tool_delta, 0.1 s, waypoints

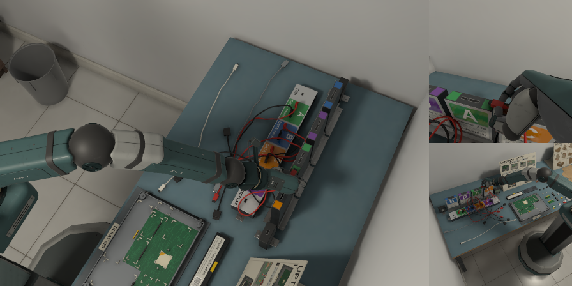R 127 1285 531, 34 80 50, 83 0 -55, 2, tips 18 34 106, 18 58 108, 6 44 64. Base. Camera 1431, -7 89 45, 100 7 0

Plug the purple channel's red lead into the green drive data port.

R520490466499490485498t500504498i501496498m500501499 B501500500
